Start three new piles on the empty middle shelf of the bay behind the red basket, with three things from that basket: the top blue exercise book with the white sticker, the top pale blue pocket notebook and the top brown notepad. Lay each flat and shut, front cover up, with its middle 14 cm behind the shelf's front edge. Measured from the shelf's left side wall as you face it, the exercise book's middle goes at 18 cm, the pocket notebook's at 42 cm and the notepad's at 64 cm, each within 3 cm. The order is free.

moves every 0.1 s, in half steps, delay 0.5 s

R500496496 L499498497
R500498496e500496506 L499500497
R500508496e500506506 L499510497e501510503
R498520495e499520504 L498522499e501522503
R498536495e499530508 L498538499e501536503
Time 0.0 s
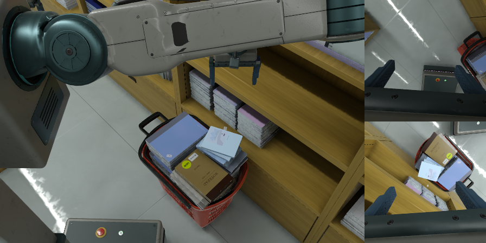C552 R521686430500600500400500506110e551579362 L339691526500600500600500494110e333657438

R499548497e496524522 L498550499e499546502
R499560497e492514542 L499562497e500552500
R499558497e493522534 L497560497e500554500
R497552497e497536518 L496556499e500552500
R497548497e500546506 L496550499e501550503
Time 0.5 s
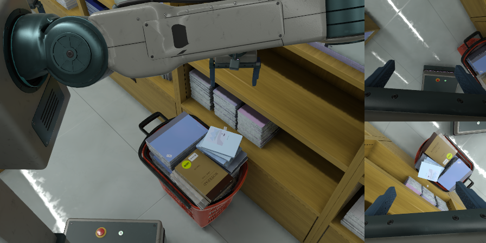C552 R521689429500600499400500506110e551582362 L339694526500600500600500494110e333660438

R500548496e498548506 L499548497e501550503
R500548496e499546508 L499548497e501550503
R499548497e498544510 L499550497e501550503
R499548497e499544508 L498552499e501550503
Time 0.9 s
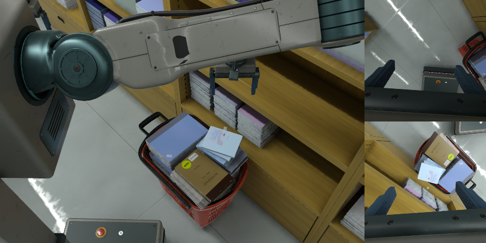C552 R521700430500600499400500506110e550588366 L339704526500600500600500494110e333670438

R497548497e499544508 L498552499e501550503
R499548497e499548504 L499550497e501550503
R500548496e499550502 L499548497e501550503
R500546496e499550502 L499546497e501550503
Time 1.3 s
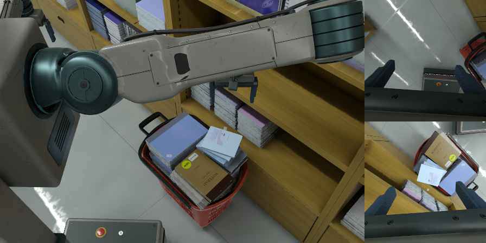C552 R521709429500600499400500506110e550597366 L339713526500600500600500494110e333679438

R499546497e499548504 L498548499e501548503
R499546497e499550502 L498548499e501550503
R499542497e502562488 L496544499e500550504
R497532497e505572472 L497534497e500544504
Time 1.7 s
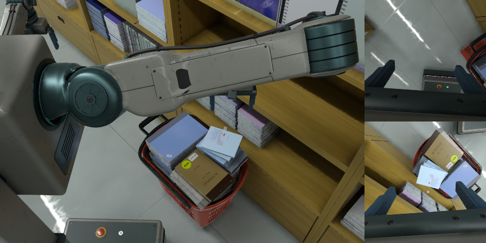C552 R520718430500600499400500506110e550606366 L339722527500600500600500494110e333688438

R498518495e504552478 L499518497e500528504
hold
hold
hold
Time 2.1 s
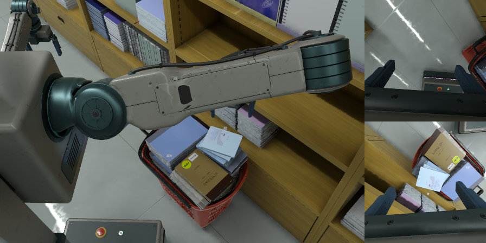C552 R521726430500600499400500506110e550616365 L339731527500600500600500494110e333697438

R499496497
hold
hold
hold
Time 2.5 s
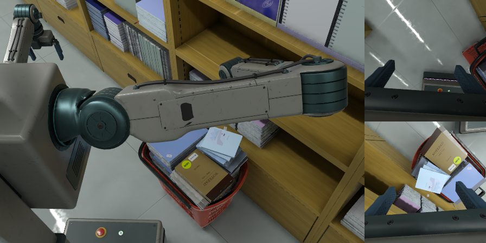C552 R520730430500600499400500506110e551623362 L339734526500600500600500494110e333701438

R501500496503498499500
R504504495
R506510496505494498500
R508516495508492497500
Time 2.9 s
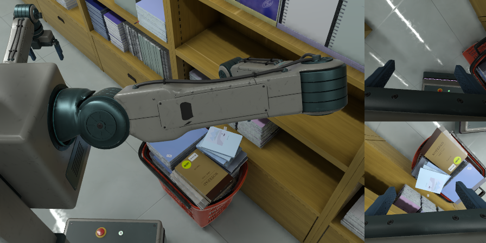C552 R520730430500600499400500506110e551622362 L339735526500600500600500494110e333701438

R510522495510490495500
R512528496513488494500
R514534497516486493500e498556461
R514540497516484491500e495570451
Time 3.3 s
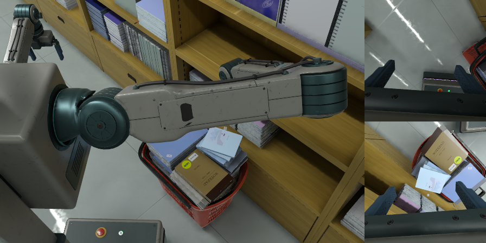C552 R521731430500600501400500504110e551624361 L339735526500600500600500494110e333701438

R512544496517484489500e491586441
R512548496518482488500e484598436
R510550495518482486500e477606433
R508554497519482484500e466614427
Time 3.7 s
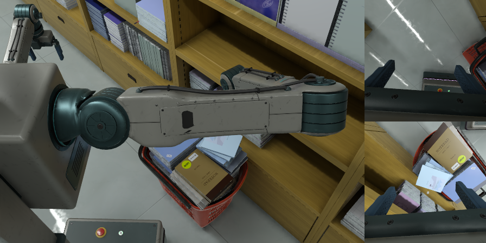C552 R523736430503600508400503497110e551633355 L339735526500600500600500494110e333701438

R504554495520482482500e458620430
R500556496521484480500
R493556495519484478500
R489556496518484475500
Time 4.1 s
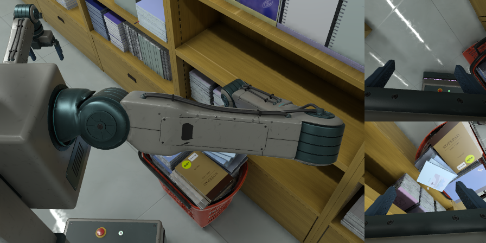C552 R525745430508598518401510488110e549648345 L339735526500600500600500494110e333701438

R482554495516486474500
R478550496515488472500
R472546494513488473500
R468542494511490472500
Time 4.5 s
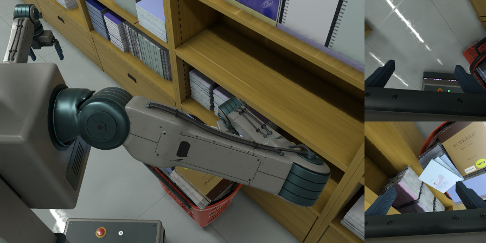C552 R526755429516594531405523480110e541668333 L339735526500600500600500494110e333700438

R464538493509492471500
R462534494507494471500
R458530492505494472500
R455524493502494473500
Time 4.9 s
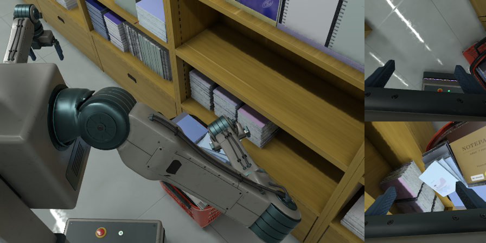C552 R523765429527587541412539475110e526689322 L339735526500600500600500494110e333700438

R455520493499496474500
R455514495499496476500
R457510496498498478500
R459508495499498480500
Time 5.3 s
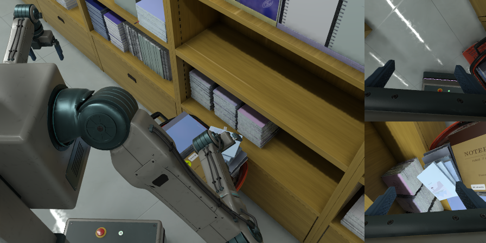C552 R517771428539580546421555473110e507705316 L339735526500600500600500494110e333700438

R463506496498498482500
R467502496497498486500
R471500497496500488500
R477500498497500490500
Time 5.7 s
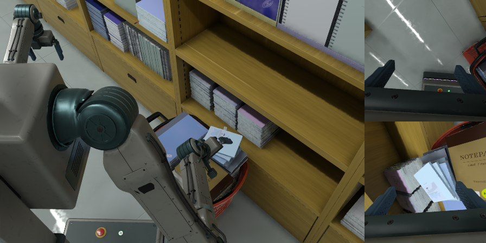C552 R509775427549574547430565470110e488715313 L339735526500600500600500494110e333700439

R484500498498500493500
R490498498
hold
hold
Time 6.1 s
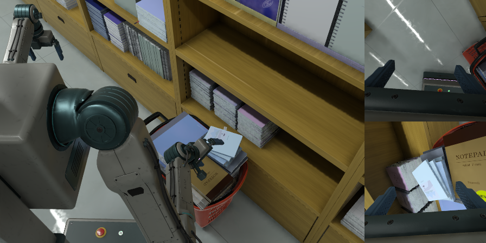C552 R503776426556569546438571468110e475720312 L339735526500600500600500494110e333700439

hold
hold
hold
R499496497
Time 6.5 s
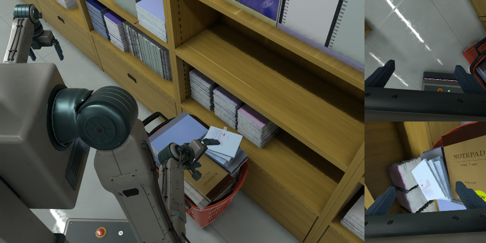C552 R501776426558568545439573468110e471721313 L339735526500600500600500494110e333700439

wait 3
R494506498504496491483
R491516496508492484460
R481534493509486478460
R475548492507482477460
R473566492504482480500
R475578492500482483460
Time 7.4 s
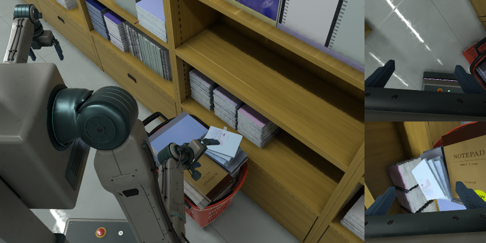C552 R501776426558567546440573468110e470721312 L339735526500600500600500494110e333700439

R481582495501486487464
R487578495499490491500
R493568497500494496500
R496552499501496498500
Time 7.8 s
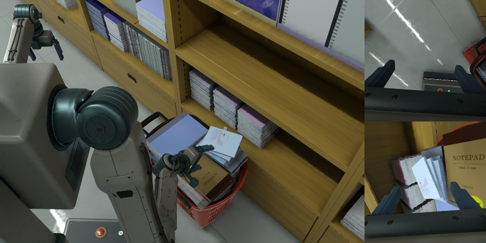C552 R498784425562557554453582466070e461722310 L339735526500600500600500494110e333700438

R499532497
hold
hold
R500498500
